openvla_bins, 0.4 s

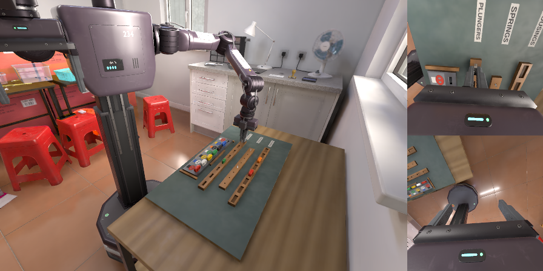R -309 -88 359, -3 86 51, -75 31 -58, 110. L 205 18 954, -3 86 50, 83 30 -47, 6. Base. Camera 536, 3 -86 -50

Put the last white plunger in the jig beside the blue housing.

128 128 128 128 128 128 255 126 115 120 128 128 128 14 128 128 128
